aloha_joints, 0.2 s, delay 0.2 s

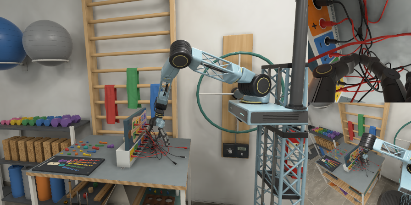R joints -23 65 -50 113 -82 -47 -79, 700 -152 911, 26 5 -96, -95 21 -25, 0, tips 0 -11 176, 30 115 165, 0 7 179, -30 115 165. Torso joints 665. Camera 542 1211 1394, 10 -98 -15, -99 -10 -4
[-0.403, 1.135, -0.881, 1.969, -1.427, -0.816, -1.372, 0.00, 0.000, -0.011, 0.176, 0.030, 0.115, 0.165, 0.000, 0.007, 0.179, -0.030, 0.115, 0.165, 0.665]

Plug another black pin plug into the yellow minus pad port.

[-0.422, 1.062, -0.929, 2.003, -1.509, -0.830, -1.337, 0.00, 0.000, 0.005, 0.169, 0.030, 0.104, 0.172, 0.000, -0.016, 0.166, -0.030, 0.102, 0.173, 0.665]
